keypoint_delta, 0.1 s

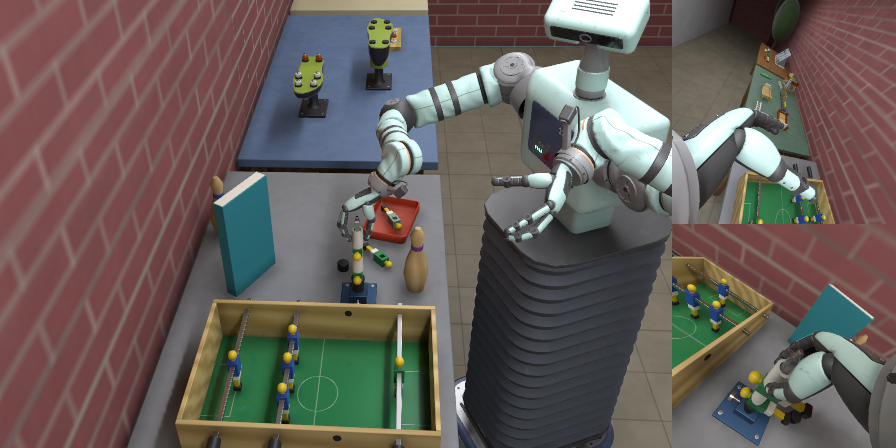R 17 985 1253, -1 95 -30, -100 1 8, 24, tips 13 20 105, 20 57 106, 6 58 106. L 241 651 894, -96 27 2, -6 -29 96, 81, tips 13 10 103, 18 -89 104, 3 -89 105. Base. Camera 1185, -2 60 80, 100 3 0

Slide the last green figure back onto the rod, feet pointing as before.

R500500500511499499489500501t500495500i500506500m500506500 L500500500 B500500500
